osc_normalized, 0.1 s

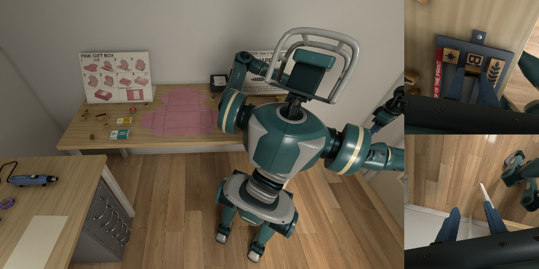R 341 -359 147, 1 0 -100, -86 50 0, 42. L 355 -2 53, 0 0 -100, -86 -50 0, 25. Base. Camera -581 16 801, 60 33 -72, 47 -88 -1

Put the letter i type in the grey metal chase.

[0.000, 0.000, 0.000, 0.000, 0.000, 0.000, 0.23, 0.000, 0.000, -0.031, 0.000, 0.000, 0.000, 0.65, 0.000, 0.000, 0.000]
